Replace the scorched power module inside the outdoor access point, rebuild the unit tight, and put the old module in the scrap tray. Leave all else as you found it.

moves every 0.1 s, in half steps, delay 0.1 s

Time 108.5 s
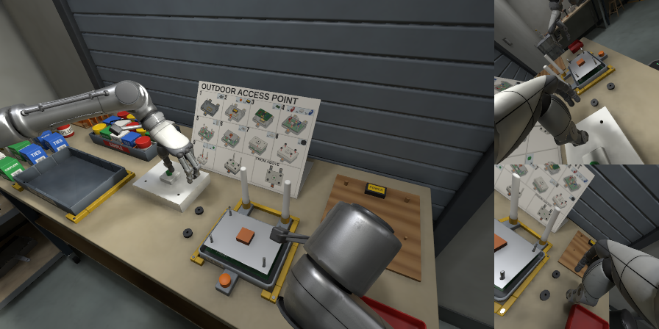C540 R533614312500600499546500589026t514522634i516580636m507547580r489543571e565584214 L447617379499600499412500547062t512489634i526410636m507410635r489457571e355560345

L568500427
L570500428
L570500428e545504501
L570498428e548498501
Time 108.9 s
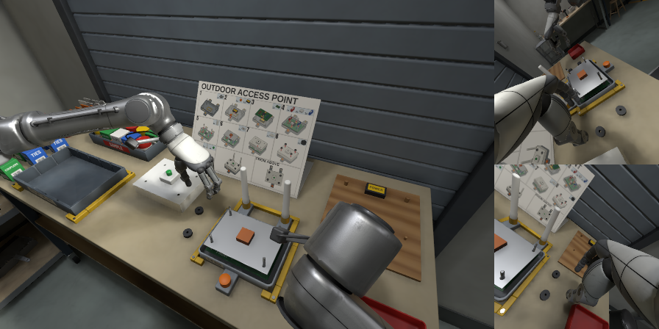C540 R533614312500600499546500589026t514522634i516580636m507547580r489543571e565584214 L463617363499600499412500547062t512489634i526410636m507410635r489457571e361562345

L570498428
L568500427
L567500428
L563500435
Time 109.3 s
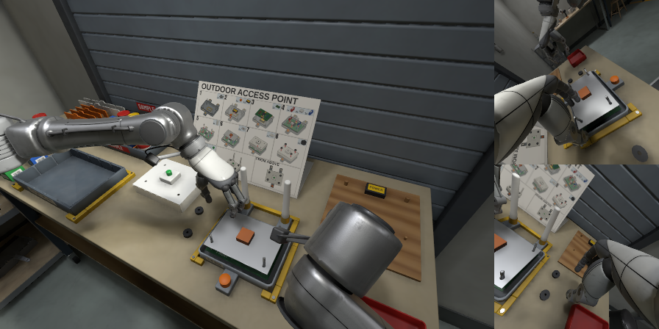C540 R533614312500600499546500589026t514522634i516580636m507547580r489543571e565584214 L478618348499600499412500547062t512489634i526410636m507410635r489457571e372562345

L553500443
L540498458501500499500
L522498474
L507498487e513498498
